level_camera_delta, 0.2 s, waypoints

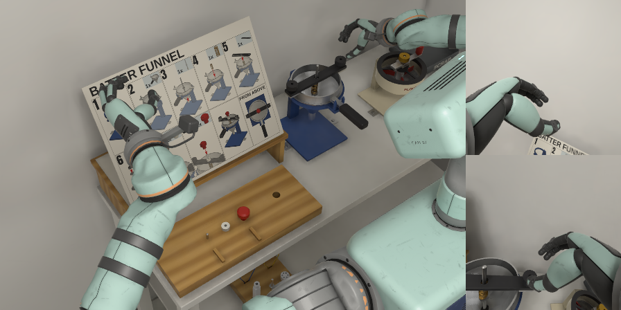R 265 966 1190, -50 87 7, -13 -15 98, 41, tips 13 16 104, 20 69 106, 5 69 105. L -160 672 728, 16 23 96, 92 32 -23, 37, tips 13 -17 104, 18 -65 105, 4 -67 105. Base. Camera 1230, -1 75 66, 100 1 0

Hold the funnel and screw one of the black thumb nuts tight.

R499502500504483495499t500498500i500499500m500499500 L520503527496508515507t499506500i500497500m500500500 B500500500
